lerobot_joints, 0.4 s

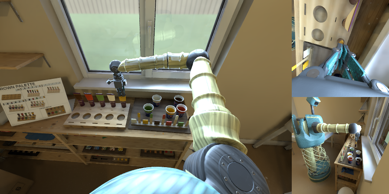R joints 101 52 72 100 95 80 -4, 764 -294 174, 0 0 -100, 77 -64 0, 2. Torso joints 666. Base. Head -37 42. Camera 118 -51 741, 60 -44 -67, -60 -80 0
{"j1.pos": 100.8, "j2.pos": 52.2, "j3.pos": 72.2, "j4.pos": 100.1, "j5.pos": 95.1, "j6.pos": 79.9, "j7.pos": -4.1, "grip.pos": 2, "t1.pos": 666.0, "forward.pos": 0.0, "left.pos": 0.0, "turn_left.pos": 0.0, "pan.pos": -36.6, "tilt.pos": 42.0}

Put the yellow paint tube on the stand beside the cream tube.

{"j1.pos": 100.7, "j2.pos": 52.1, "j3.pos": 72.2, "j4.pos": 100.1, "j5.pos": 95.0, "j6.pos": 79.7, "j7.pos": -4.0, "grip.pos": 0, "t1.pos": 666.1, "forward.pos": -0.1, "left.pos": 0.0, "turn_left.pos": 0.0, "pan.pos": -36.6, "tilt.pos": 42.0}
